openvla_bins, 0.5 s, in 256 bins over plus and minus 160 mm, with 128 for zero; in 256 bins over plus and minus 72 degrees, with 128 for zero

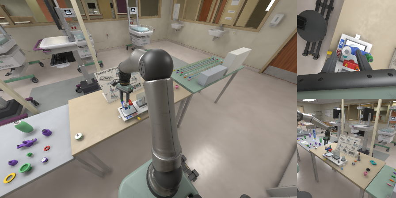R -174 2 716, -14 84 52, -83 -38 40, 45. Base. Camera 706, 0 -72 -69

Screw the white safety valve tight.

125 130 125 158 142 114 105 128 128 128
